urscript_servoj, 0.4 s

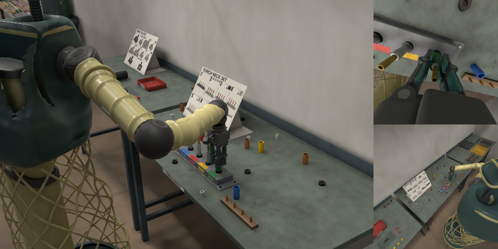R joints 114 115 48 125 70 79 -142, 362 -618 90, 0 0 -100, -40 -92 0, 22. Torso joints 827. Base. Camera -858 -1429 957, 71 56 -43, 60 -80 -5
servoj([1.9870, 2.0120, 0.8357, 2.1731, 1.2208, 1.3860, -2.4724])
rq_move(206)
set_torso([0.827])
set_base([0.000, 0.000, 0.0000])

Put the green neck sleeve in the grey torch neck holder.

servoj([1.9870, 2.0122, 0.8348, 2.1713, 1.2201, 1.3838, -2.4740])
rq_move(169)
